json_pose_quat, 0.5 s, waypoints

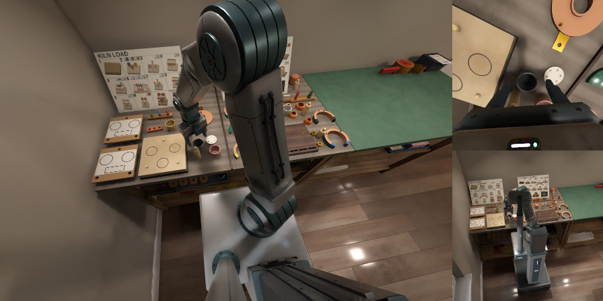R 422 205 913, 0 -1 -100, 50 -87 0, 76. Base. Camera -10 139 1493, 51 -9 -86, -17 -99 0
{"arm": {"position": [0.422, 0.205, 0.913], "rotation": [0.002, 0.966, 0.259, -0.002], "gripper": 0.076}, "base": [0.000, 0.000, 0.000]}

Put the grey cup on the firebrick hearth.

{"arm": {"position": [0.418, 0.203, 0.871], "rotation": [0.002, 0.966, 0.259, -0.003]}}
